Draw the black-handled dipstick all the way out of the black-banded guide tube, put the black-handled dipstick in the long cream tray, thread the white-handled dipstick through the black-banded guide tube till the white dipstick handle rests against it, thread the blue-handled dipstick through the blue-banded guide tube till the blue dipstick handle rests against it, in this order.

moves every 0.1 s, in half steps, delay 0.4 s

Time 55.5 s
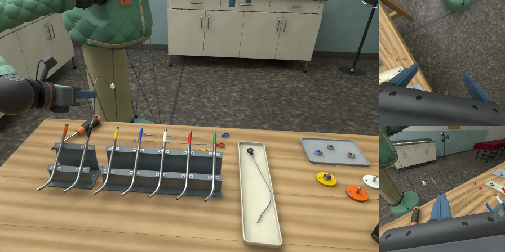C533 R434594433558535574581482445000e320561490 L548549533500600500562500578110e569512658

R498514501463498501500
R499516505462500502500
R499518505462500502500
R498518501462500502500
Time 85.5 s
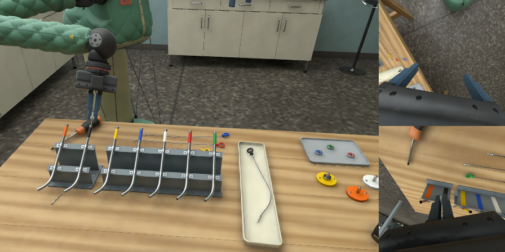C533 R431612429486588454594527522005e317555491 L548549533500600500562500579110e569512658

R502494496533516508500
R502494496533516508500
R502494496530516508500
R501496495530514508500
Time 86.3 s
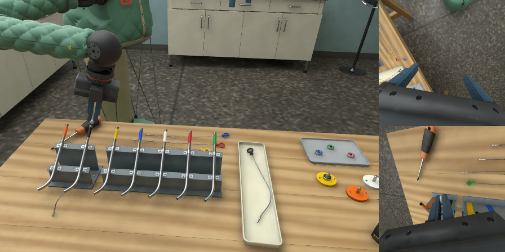C533 R432611426471596503595528513005e335557484 L548549533500600500562500578110e569512658

R498498497
R498500497498500501500
hold
hold
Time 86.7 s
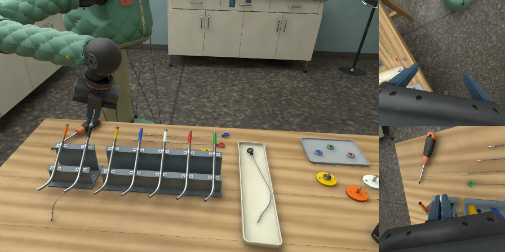C533 R432612424469594514595529512005e340558483 L548549534500600500562500578110e569512658

R499498503500500500500
hold
hold
hold
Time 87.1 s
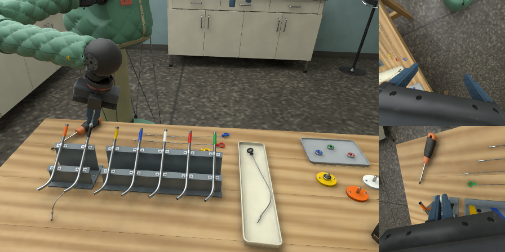C533 R432611424469594514595530511005e340558483 L548549534500600500562500579110e569512657

R500494504
hold
R499496503500500500500
hold
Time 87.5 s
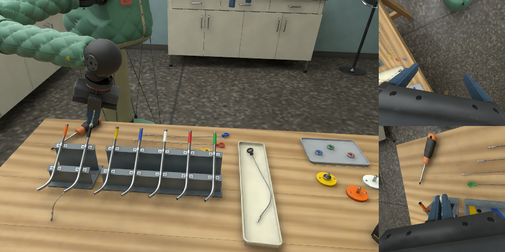C533 R432612424469594515595530512005e340558483 L548549533500600500562500578110e569512657

R500496504500500500533
hold
hold
hold
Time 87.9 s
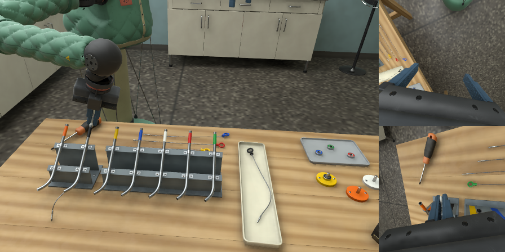C533 R432612424469594515595530512005e340558483 L548549533500600500562500578110e569512658

hold
hold
R498494501497500499512
R499492503
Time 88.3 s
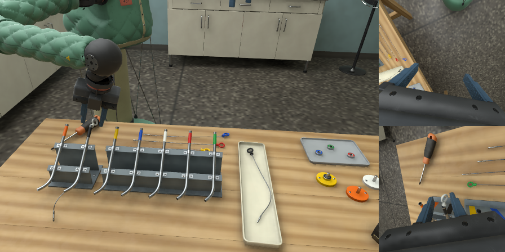C533 R432612425469594515595530512038e340558483 L548549533500600500562500579110e569512658

R501488509
R503482517
R512478523499496498500
R519480528501490497500
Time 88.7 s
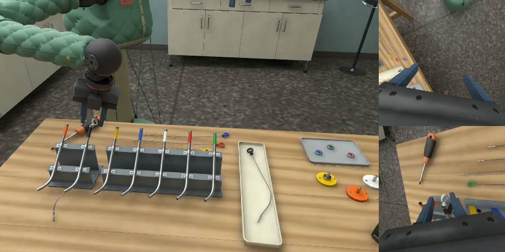C533 R432611424469594514595530511040e340557483 L548549533500600500562500578110e569512658

R530484531501480495500
R541490534503474493500
R554498533502466492500
R566508533503456489500
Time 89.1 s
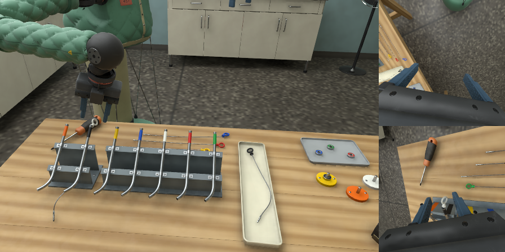C533 R435608428470594512595529514050e339557483 L548549533500600500562500578110e569512658

R577514531505450488500
R584520532506444487500e559514490
R586522531505442485500e564514490
R587522532504442484500e560516492
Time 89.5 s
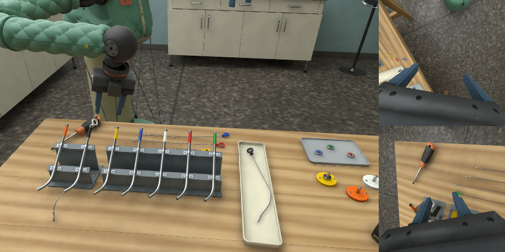C533 R446608435473596507590523538050e344558482 L548549533500600500562500578110e569512658

R584520532503444486500e563514493
R585520533503444486500
R585520533505444485500
R581524531505446485500
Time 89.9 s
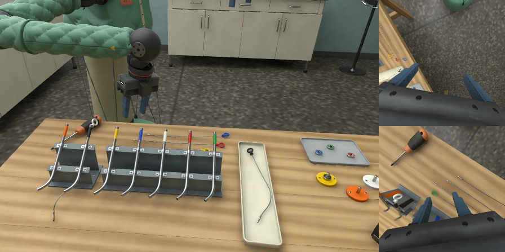C533 R464614440481598501568512573050e353560480 L548549533500600500562500578110e569512658

R576526529503450486500
R566528526505456488500
R550530521504466491500
R539532519502474492500
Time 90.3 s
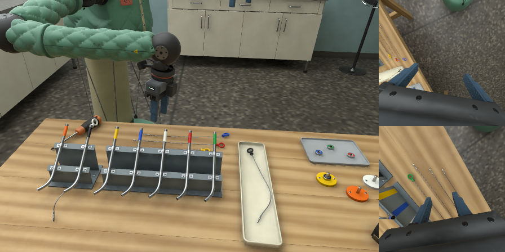C533 R482619447491600499533504594050e364563479 L548549533500600500562500578110e569512658

R526528512499484494500
R513524506500490496500
R505518504
R500510504
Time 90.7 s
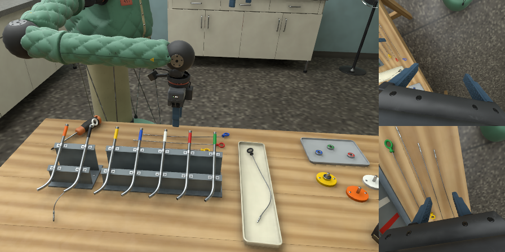C533 R494627451498600500507500600050e371567480 L548549533500600500562500578110e569512658

R500502504
hold
hold
R499500503500500500465e519502500
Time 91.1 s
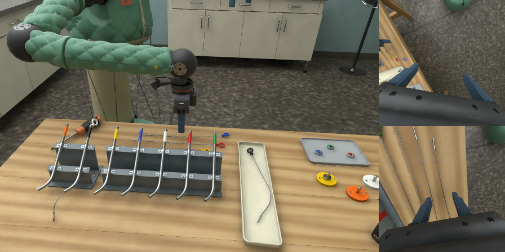C533 R496631451500600500502500600050e372570480 L548549533500600500562500579110e569512658

R500508504
R500516504
R501526506
R500526504
R500526504
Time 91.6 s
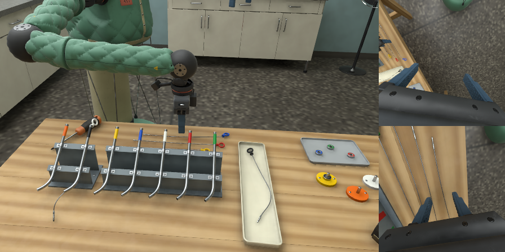C533 R496632451500600500502500600038e372569480 L548549533500600500562500578110e569512658

R500520504
R500514504
R499506503
R498502501
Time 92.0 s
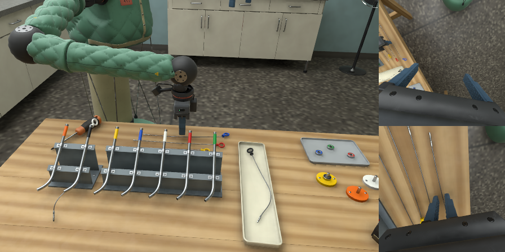C533 R497638452500600500502500600015e373572480 L548549533500600500562500578110e569512658

hold
hold
hold
R499498503
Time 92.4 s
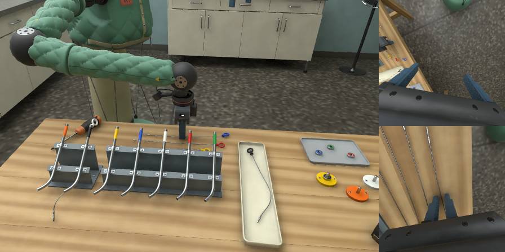C533 R497642452500600500502500600015e373573480 L548549533500600500562500578110e569512658

R499500503
hold
hold
R499498503
hold
hold
R499498503500500500485
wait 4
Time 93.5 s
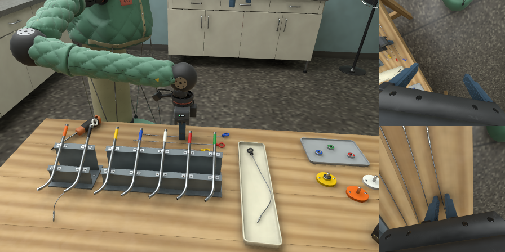C533 R497642452500600500502500600015e373573480 L548549533500600500562500578110e569512658

hold
R500494504
R500488504
R502480503
R504472502
R507462503
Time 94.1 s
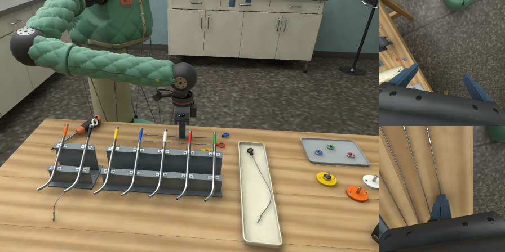C533 R497642452500600500502500600000e373573480 L548549533500600500562500578110e569512658

R512454505499498498500e527488498
R519446505499494498500e531482498
R522440506498494497500
R525432506497492495500
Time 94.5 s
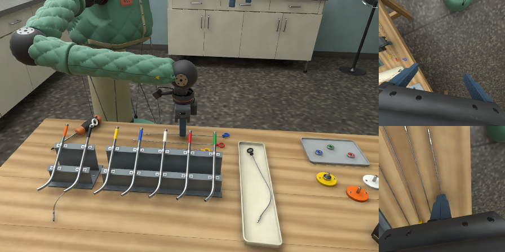C533 R497638452500600500502500600000e373572480 L548549533500600500562500578110e569512658

R524428505497488495500
R521428504497482490500
R516434504496478489500
R508438505495474487500
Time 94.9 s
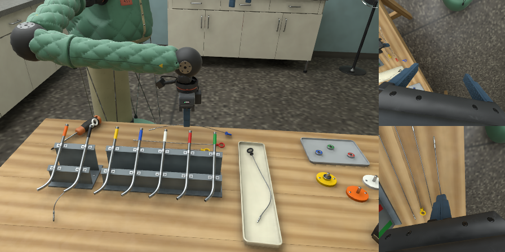C533 R501627453502600499499501600000e376567479 L548549533500600500562500578110e569512658

R502440503493470484500
R492448502493466481500
R485454502492462479500e465494500
R473462502492460479500e450496502
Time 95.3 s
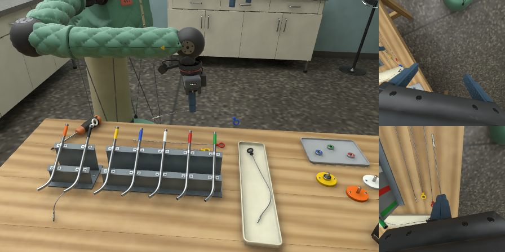C533 R506613453509600497485504599000e375563479 L548549533500600500562500578110e569512658

R466466502491458477500e444498503
R463468501491456477500e443506506
R462466502490454476500e440506508
R458470504492456475500
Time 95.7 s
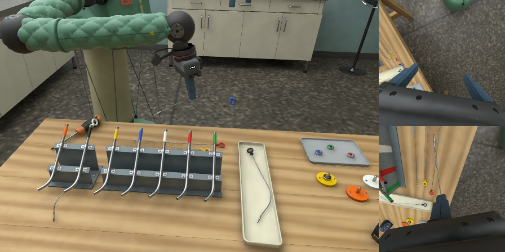C533 R504603453524597496461514591000e364561479 L548549533500600500562500579110e569512658

R454474502493458476500
R453476503492458479500
R450478502492458479500
R451484504492462479500
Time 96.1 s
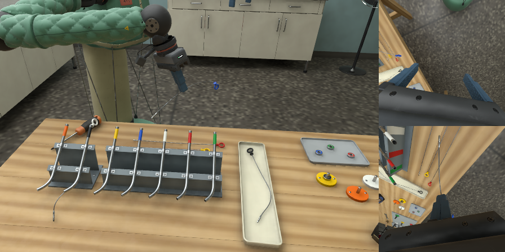C533 R495597453541591500437529572000e347561482 L548549533500600500562500578110e569512658

R451488504493466481500
R455490503495472484500
R460492503495476487500
R464496503497480490500
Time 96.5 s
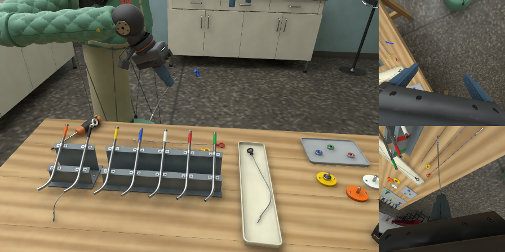C533 R485593453554584509424544548000e333560485 L548549533500600500562500578110e569512658

R472498503498484492500
R478496502499490494500
R486498504500494496500
R492498502499496498500
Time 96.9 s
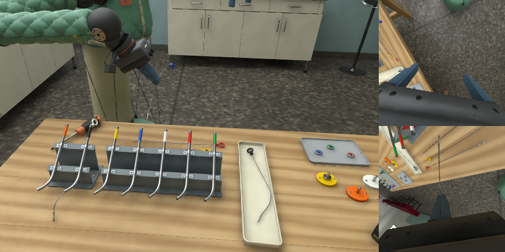C533 R476592453560578517421554530000e324560489 L547549533500600500562500578110e569512658

hold
hold
hold
hold
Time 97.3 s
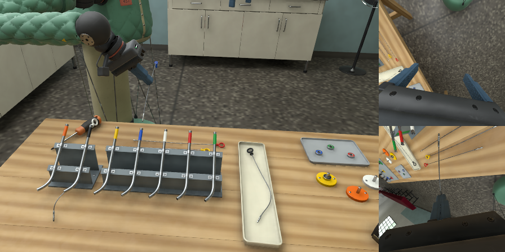C533 R472592453562576521422557524000e320559490 L548549533500600500562500578110e569513658

hold
hold
hold
R500496500
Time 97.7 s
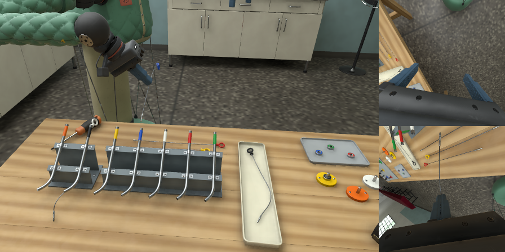C533 R472592453562576521422557524000e320559490 L548549533500600500562500578110e569512658

R502498496
R504498491497498499500
R503500486495498499500
R502500485
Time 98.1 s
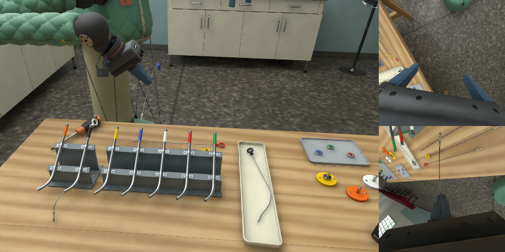C533 R472592453562576521422557524000e320559490 L548549533500600500562500578110e569512658

R501502486497500499500
R499502487
R498502489
R499502491
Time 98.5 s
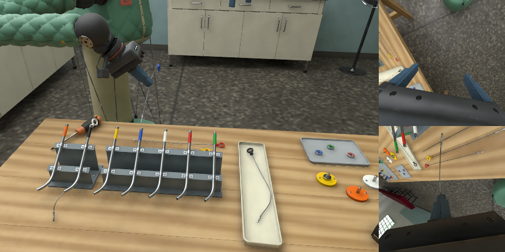C533 R472593450562576520422558522000e322560489 L548549533500600500562500578110e569512658

R499506491499498498500
R497510488e521504492
R495514484497498499500
R493518484493496497500
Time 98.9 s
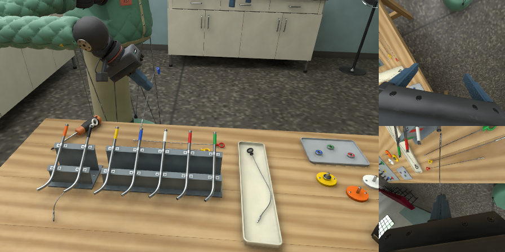C533 R472594446562576519422558521000e323561489 L548549533500600500562500578110e569512658

R491522485491494496500
R491518477
R494514474499496498500
R496512474504498500500
